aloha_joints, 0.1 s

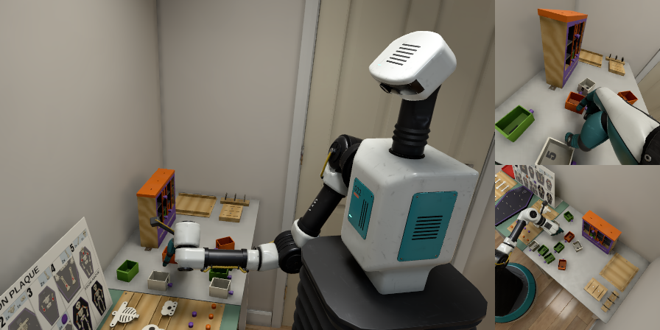R joints 17 5 79 -38 -86 115, 492 -398 72, 40 -14 -91, -31 -95 1, 32, tips 15 14 124, 15 79 125, 6 44 74, -10 40 66, -21 39 60. Torso joints 415. Base. Camera 447 611 831, -18 -90 -39, -98 18 5
[0.289, 0.093, 1.387, -0.666, -1.493, 2.003, 0.34, 0.015, 0.014, 0.124, 0.015, 0.079, 0.125, 0.006, 0.044, 0.074, -0.010, 0.040, 0.066, -0.021, 0.039, 0.060, 0.415, 0.000, 0.000, 0.000]

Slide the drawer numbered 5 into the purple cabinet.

[0.309, -0.010, 1.355, -0.762, -1.497, 2.025, 0.34, 0.016, 0.014, 0.125, 0.015, 0.079, 0.125, 0.006, 0.044, 0.074, -0.010, 0.041, 0.065, -0.021, 0.039, 0.059, 0.415, 0.000, 0.000, 0.000]
